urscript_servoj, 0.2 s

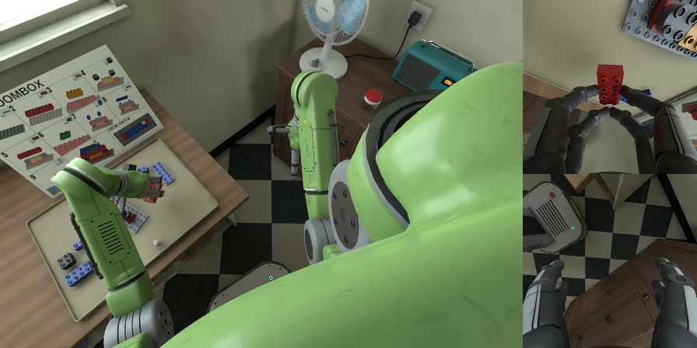R joints 27 -40 75 84 109 162 108, 360 -331 917, 3 1 -100, 89 -45 2, 126, tips 18 -74 147, 18 74 147, -18 74 147, -18 -74 147. L joints -9 -7 31 97 150 125 16, 512 72 890, 30 -28 -91, 68 73 0, 25, tips 19 20 146, 18 -21 146, -18 -5 145, -18 5 145. Torso joints 711. Base. Camera 86 -35 1538, 39 -25 -89, -54 -84 0
servoj([0.4681, -0.6997, 1.3120, 1.4674, 1.9021, 2.8345, 1.8807]) # right
rq_move(0) # right
set_thumb([0.018, -0.074, 0.147]) # right
set_index([0.018, 0.074, 0.147]) # right
set_middle([-0.018, 0.074, 0.147]) # right
set_ring([-0.018, -0.074, 0.147]) # right
servoj([-0.1508, -0.1263, 0.5457, 1.7002, 2.6125, 2.1871, 0.2872]) # left
rq_move(204) # left
set_thumb([0.019, 0.020, 0.146]) # left
set_index([0.018, -0.021, 0.146]) # left
set_middle([-0.018, -0.005, 0.145]) # left
set_ring([-0.018, 0.005, 0.145]) # left
set_torso([0.711])
set_base([0.000, 0.000, 0.0000])

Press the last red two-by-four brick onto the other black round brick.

servoj([-0.1560, -0.1497, 0.5445, 1.7503, 2.5354, 2.1692, 0.4893]) # left
rq_move(234) # left
set_thumb([0.019, -0.006, 0.134]) # left
set_index([0.018, 0.015, 0.127]) # left
set_middle([-0.018, 0.028, 0.122]) # left
set_ring([-0.018, -0.028, 0.122]) # left
set_base([0.000, 0.000, -0.0001])
